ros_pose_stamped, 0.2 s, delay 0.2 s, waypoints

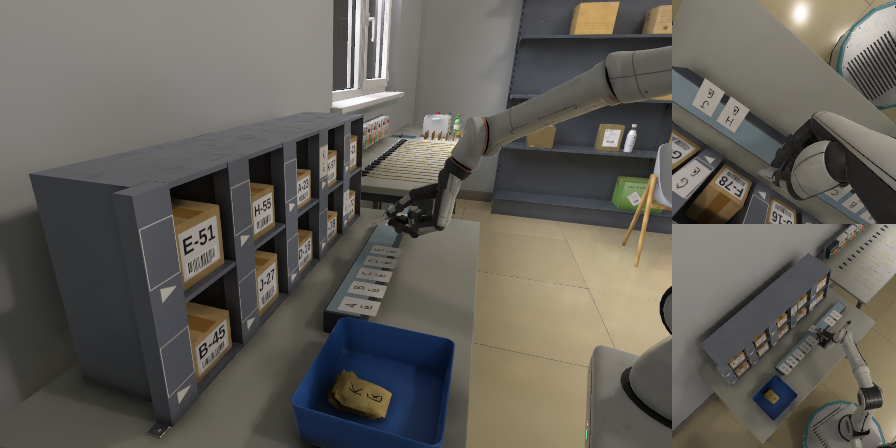R 667 -180 125, 90 20 -38, -37 -10 -92, 0, tips 22 55 176, 34 74 178, 9 76 178, -14 57 91, -30 56 83. Base. Camera 286 750 485, 48 -80 -36, -85 -52 1
pose: {position: {x: 0.6666, y: -0.1805, z: 0.1249}, orientation: {x: -0.653, y: 0.515, z: -0.349, w: 0.431}}
gripper: {position: 0.0000}
thumb: {thumb_x: 0.0216, thumb_y: 0.0548, thumb_z: 0.1764}
index: {index_x: 0.0340, index_y: 0.0736, index_z: 0.1778}
middle: {middle_x: 0.0089, middle_y: 0.0756, middle_z: 0.1780}
ring: {ring_x: -0.0144, ring_y: 0.0569, ring_z: 0.0913}
little: {little_x: -0.0304, little_y: 0.0556, little_z: 0.0828}
base: {forward: 0.0000, left: 0.0000, turn_left: 0.000}

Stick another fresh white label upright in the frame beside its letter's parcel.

pose: {position: {x: 0.6958, y: -0.1484, z: 0.1529}, orientation: {x: -0.585, y: 0.462, z: -0.425, w: 0.514}}
thumb: {thumb_x: 0.0217, thumb_y: 0.0544, thumb_z: 0.1758}
index: {index_x: 0.0336, index_y: 0.0737, index_z: 0.1783}
middle: {middle_x: 0.0089, middle_y: 0.0754, middle_z: 0.1779}
ring: {ring_x: -0.0142, ring_y: 0.0571, ring_z: 0.0914}
little: {little_x: -0.0300, little_y: 0.0556, little_z: 0.0828}
base: {forward: 0.0001, left: -0.0005, turn_left: 0.000}
